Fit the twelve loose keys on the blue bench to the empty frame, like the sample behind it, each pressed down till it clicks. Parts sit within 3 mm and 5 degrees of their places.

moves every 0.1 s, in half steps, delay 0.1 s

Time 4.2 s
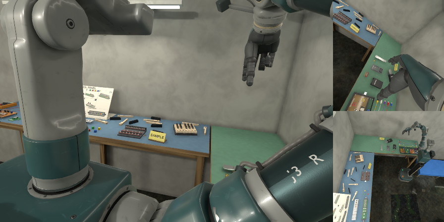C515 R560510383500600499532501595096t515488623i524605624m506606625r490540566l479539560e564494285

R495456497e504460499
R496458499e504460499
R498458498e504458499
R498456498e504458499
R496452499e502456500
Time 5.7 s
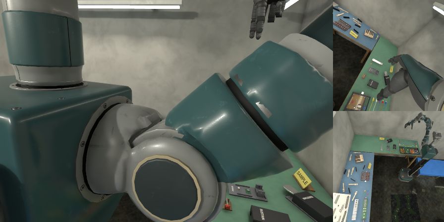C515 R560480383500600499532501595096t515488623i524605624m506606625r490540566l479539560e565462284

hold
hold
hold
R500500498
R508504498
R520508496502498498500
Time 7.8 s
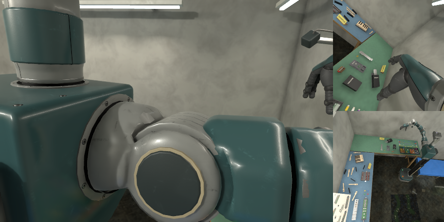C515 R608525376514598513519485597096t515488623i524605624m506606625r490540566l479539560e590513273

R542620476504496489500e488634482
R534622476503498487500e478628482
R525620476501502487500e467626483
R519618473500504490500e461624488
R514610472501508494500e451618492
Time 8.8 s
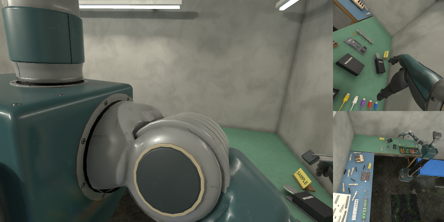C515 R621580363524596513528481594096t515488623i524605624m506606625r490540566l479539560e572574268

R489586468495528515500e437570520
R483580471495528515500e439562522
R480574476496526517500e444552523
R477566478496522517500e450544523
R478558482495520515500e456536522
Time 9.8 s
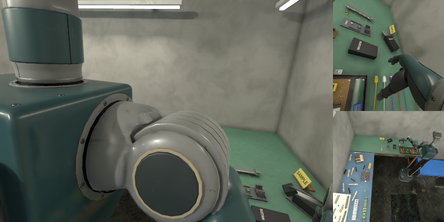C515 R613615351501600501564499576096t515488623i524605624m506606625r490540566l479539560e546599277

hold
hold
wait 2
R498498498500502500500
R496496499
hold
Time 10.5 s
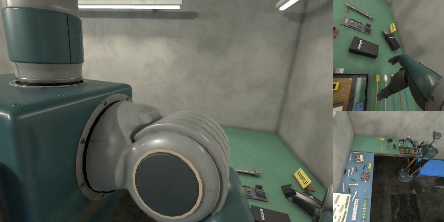C515 R612616351500600500565500576096t515488623i524605624m506606625r490540566l479539560e545599278

hold
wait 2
B502501501
B506502502
B511504503
B515505504
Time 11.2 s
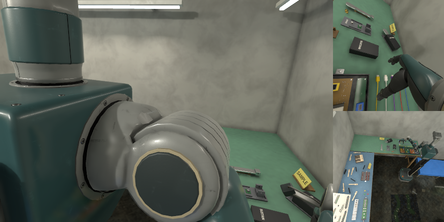C515 R612615351500600500565500576096t515488623i524605624m506606625r490540566l479539560e545599279

B519507506
B523508508
B528509509
B532510510
R498500500 B535512511
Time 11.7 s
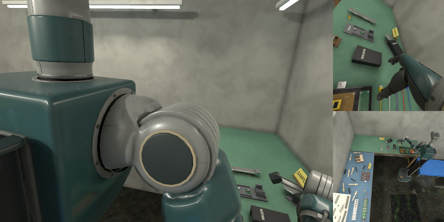C515 R610615366500600500564500577096t515488623i524605624m506606625r490540566l479539560e545599291

B538514512
B541515513
B545516514
B548517515
B552518516
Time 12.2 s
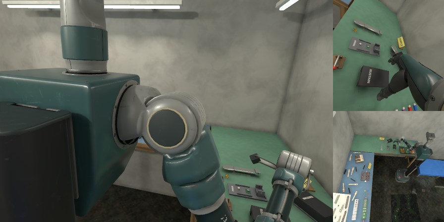C515 R607615393500600500560500580096t515488623i524605624m506606625r490540566l479539560e545600316

B554519517
B556520518
B558521518
B561522519
B563522520
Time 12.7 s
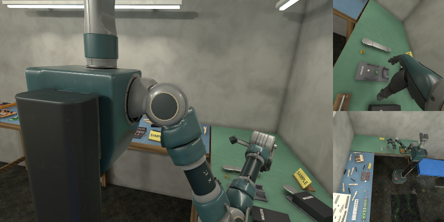C515 R600615430500600500555500583096t515488623i524605624m506606625r490540566l479539560e543600350

B564523520
B564523520
B565524520
B566524521
B567524521
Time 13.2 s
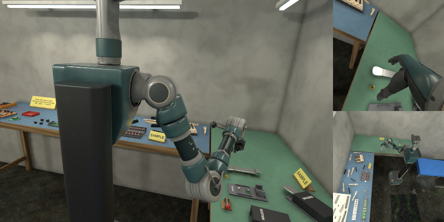C515 R589616474500600500549500587096t515488623i524605624m506606625r490540566l479539560e538599389

B568524522
B567524522
B567524521
B566523520
B565523520
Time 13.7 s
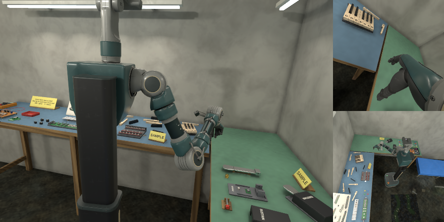C515 R575616514500600500543501590096t515488623i524605624m506606625r490540566l479539560e529599431

B563523520
B562523520
B560522519
B558521519
B556520518
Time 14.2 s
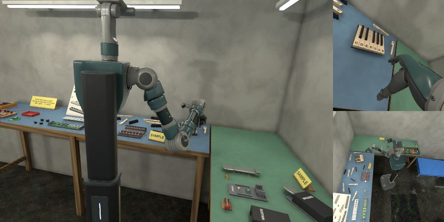C515 R557615560500600500536500593096t515488623i524605624m506606625r490540566l479539560e518599469

B554519517
B551518515
B548517515
B545515514
B542514513
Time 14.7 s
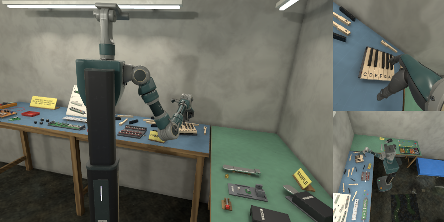C515 R540616593500600500531501595096t515488623i524605624m506606625r490540566l479539560e507599500

B538513512
B535512511
B531511510
B527510508
B522508507
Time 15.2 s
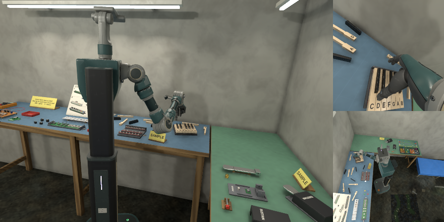C515 R527615616500600500527500596096t515488623i524605624m506606625r490540566l479539560e498599522

B519506506
B515505505
B511504503
hold
B502500501
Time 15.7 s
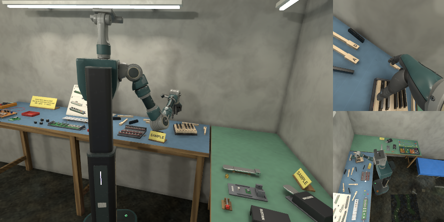C515 R521616626500600500525501597096t515488623i524605624m506606625r490540566l479539560e494599532

hold
hold
hold
hold
hold
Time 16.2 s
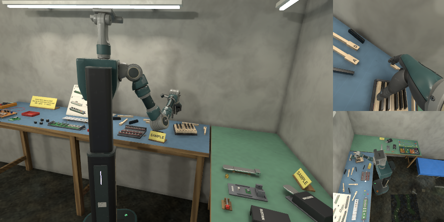C515 R521616627500600500525500597096t515488623i524605624m506606625r490540566l479539560e493599532

hold
R500492498t500502500i500496501m500498500
R500486498t500507501i500490501m500493500
R502480500t500511501i500486501m500488500
R507480505t500515501i500488500m500488500
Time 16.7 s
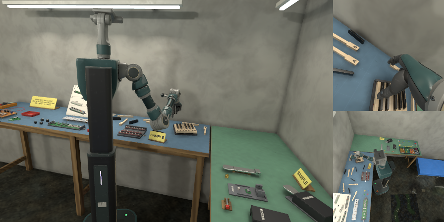C515 R521614627500600500525500597093t515492624i524598626m506602625r490540566l479539560e494599533

R519484512t500512500i500489500m500488500
R533492519t500511500i500489500m500488500
R549498528t500512500i500489500m500488500
R561498534t500513500i500489500m500488500
R570498540t500511500i500488500m500488500
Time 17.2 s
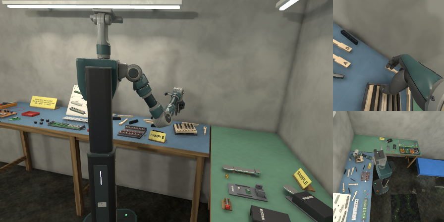C515 R529612633500600499525501597054t515512624i524580626m506582625r490540566l479539560e498596538

R573496541502498498500t500510500i500489500m500488500
R571498542t500509500i500494500m500495500
R568498540t500503500i500497500m500495500
R563500537t500503500m500497500
R559502534t500502499i500497499
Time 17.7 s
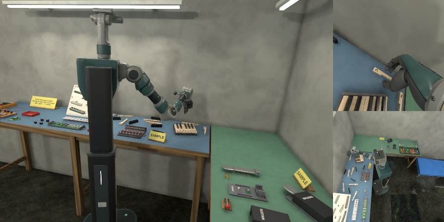C515 R547612644500600500523500597030t515524624i524568626m506570625r490540566l479539560e507588549

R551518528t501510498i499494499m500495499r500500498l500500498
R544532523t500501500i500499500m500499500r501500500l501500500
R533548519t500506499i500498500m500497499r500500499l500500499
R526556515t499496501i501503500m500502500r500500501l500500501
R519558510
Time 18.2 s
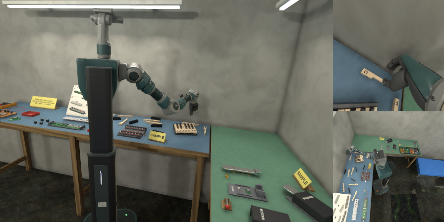C515 R559620651500600500523500597020t515530623i523564625m506566625r490540565l479539559e510581559

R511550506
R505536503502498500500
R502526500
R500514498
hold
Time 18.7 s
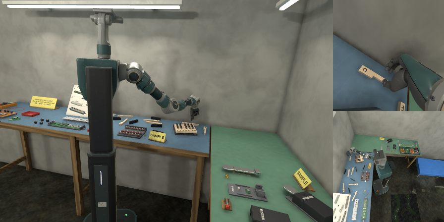C515 R562631653500600500522500597026t515526624i524567625m506568625r490540566l478539559e509580563

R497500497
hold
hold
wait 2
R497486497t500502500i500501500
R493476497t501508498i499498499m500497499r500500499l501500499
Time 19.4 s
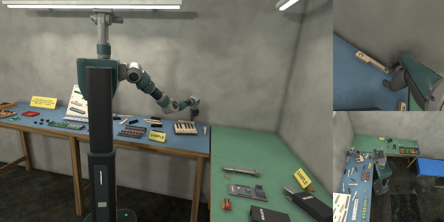C515 R562631653500600500522500597026t515526624i524567625m506568625r490540566l478539559e509580563

R476476495t500502500i500499500m500498500r500500501l501500500
R454484496500498500500t501505499i499498500m500498500r500500499
R422494499500494500500t501512497i499494499m500495498r500500498l500500498
R397494508500492500500t500498501i500500501m500499501r499500500l500500501
R377500517498492500500t500501500i501500500m500499500r500500501l500499500
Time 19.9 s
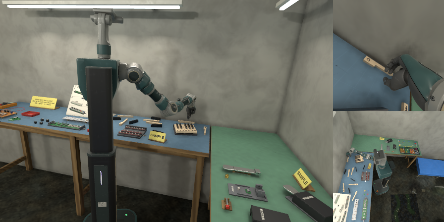C515 R554627652500600501521499598016t516534623i523564625m506565624r490540565l479539559e507584559

R372498522500492500500t499492502i501502501m500502501l500500501e451538501
R368500525500492500500
R368500523500490500500
R368498525500490500500
R368500523500492500500
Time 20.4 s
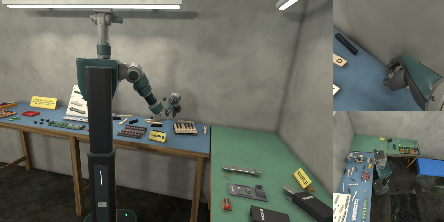C515 R519627659501600500513500599020t515530624i524565625m506565625r490540566l479539559e495594558

R368498525500492502500
R368498525500490502500
R368498525500490500500
R368500523500492500500
R368498523500492500500
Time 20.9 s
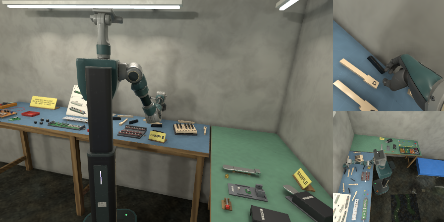C515 R486628665501600500505500600020t515529624i524564625m506565625r490540566l479539559e482599561

R368498525500492500500
R368498525500490500500
R370500524500490500500e454494533
R370498524500492500500e469488536
R370498524500492500500e478480542
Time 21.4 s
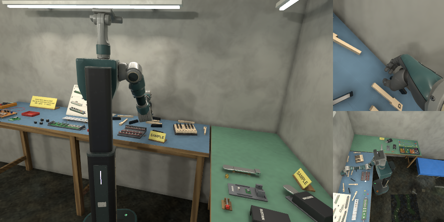C515 R456628671501600500498500600020t515529624i524564625m506565625r490540566l479539559e467600568

R372498524500492502500e486474546
R378500523500492502500e488470550
R392500520500492500500e486468550
R403498517500492500500e488466550
R421498513e491468543
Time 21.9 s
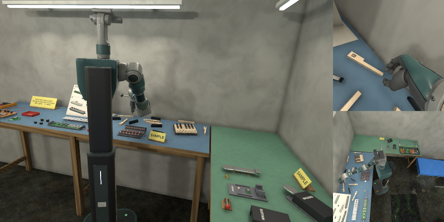C515 R425628678501600499491501600020t515529624i524564625m506565625r490540566l479539559e462593580

R439500509500496502500e491472535
R458506505e491480523
R472512504e493488514
R486518501e495496507
R493518497
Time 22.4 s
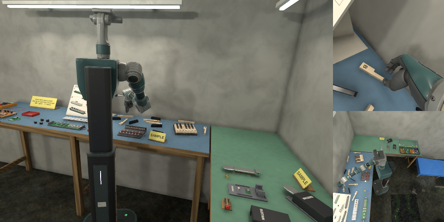C515 R411629681500600499488501599020t515529624i524564625m506565625r490540566l479539559e460588588

hold
R498502498
hold
hold
hold
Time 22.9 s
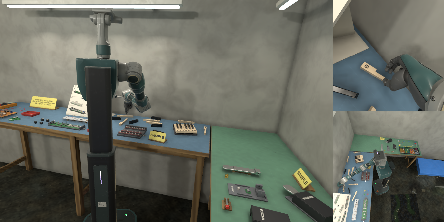C515 R410632681500600499488501599020t515529624i524564625m506565625r490540566l479539559e460588588

R499500496
R501506496
R502510498
R503512497
R502510498502500500500
R502510498
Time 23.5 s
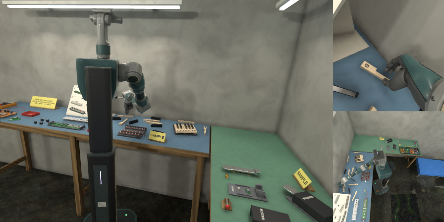C515 R411633681500600499488501599020t515529624i524564625m506565625r490540566l479539559e460588587

R502510498
R502512498
R500512498
R498510498
R498510498
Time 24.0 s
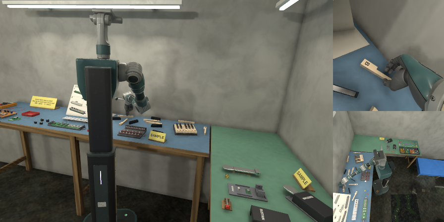C515 R411637681500600500488500599020t515529624i524564625m506565625r490540566l479539559e460589587

R500510498
R499510496
R497508497
R498506498
R498504498
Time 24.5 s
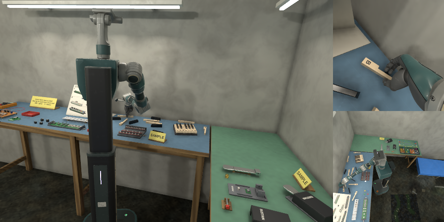C515 R411639681500600500488500599020t515529624i524564625m506565625r490540566l479539559e459589586

R500502498
R499504496
R500504498
R498504498
R498502498
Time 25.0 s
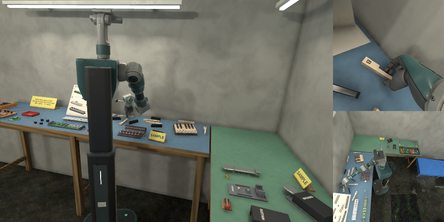C515 R411641681500600500488500599020t515529624i524564625m506565625r490540566l479539559e459589586

R497502497
R499504496
R500504498
R500498498
Rt500499500
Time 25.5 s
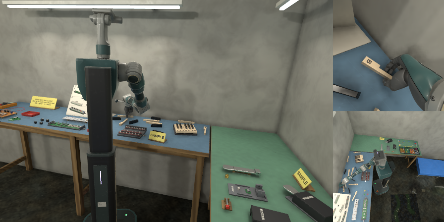C515 R411642681500600500488500599020t515529624i524564625m506565625r490540566l479539559e459589586

hold
hold
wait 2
R498496498t500501500i500498500m500499500
R498494498500502500500t500504500i500495500m500496500
hold
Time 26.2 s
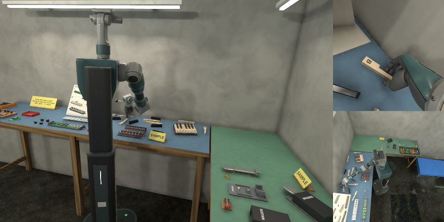C515 R411641681500600500488500599020t515529624i524564625m506564625r490540566l479539559e459589586

Rt500504500i500495500m500496500
Rt500504500i500495500m500496500
Rt500504500i500495500m500496500
Rt500499500i500499500m500496500
Rt500501499i499498499m501500500
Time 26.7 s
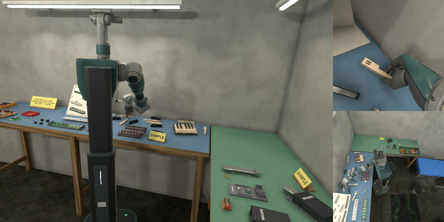C515 R411641681500600500489500599010t515533625i524557626m506558625r490540566l479539559e458589586

Rt501507498i499496499m500499499r500500499
Rt501513496i499494498m500498498r500500497l500500497
Rt501515496i499493498m499495498l501500497
Rt501513496r500500497
Rr500500497l501501498
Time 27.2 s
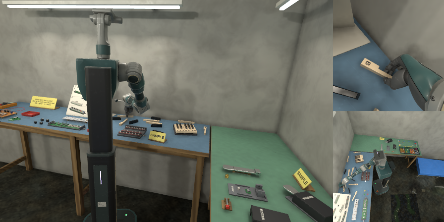C515 R411641681500600500489500599008t515535624i524557626m506558625r490540563l479539557e458589586

Rl500500498
Rm500494497r500500497l500500498
R500494498r500500497l500500498
R499482496
R511460494502496500500t502512496i498493497r500501497l500501498
R526434488502490500500
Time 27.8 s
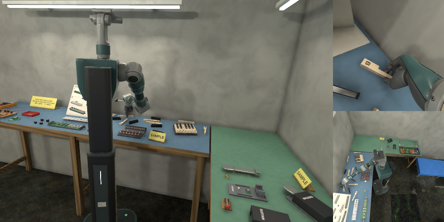C515 R411640681500600500489500599007t515535624i524557626m506558625r490540559l479540553e459589586

R554430478500482498500
R580448462498472500500m500495498r499501499l500501499
R598474444498466500500
R603490430500462500500
R596496417500460500500r500502499
